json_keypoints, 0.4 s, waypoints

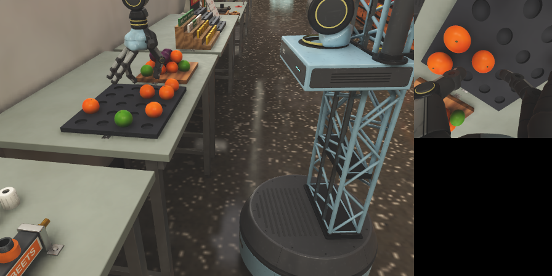R 688 -80 923, 0 0 -100, 87 50 0, 65, tips 0 -45 176, 30 124 157, 0 43 178, -30 124 157. Camera 448 1068 1318, 1 -86 -51, -100 0 -2
{"arm": {"points": [687.4, -79.7, 1043.5, 651.2, -101.0, 923.4, 724.6, -59.1, 923.6], "thumb": [0.0, -44.7, 176.3], "index": [30.3, 124.3, 157.4], "middle": [0.0, 43.1, 178.3], "ring": [-30.3, 124.2, 157.2]}}

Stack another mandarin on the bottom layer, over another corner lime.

{"arm": {"points": [686.6, -78.6, 1031.0, 649.7, -100.3, 910.9, 724.7, -57.1, 911.2], "thumb": [0.0, -45.7, 176.3], "index": [30.3, 124.6, 157.1], "middle": [0.0, 44.0, 178.3], "ring": [-30.3, 124.5, 156.9]}}
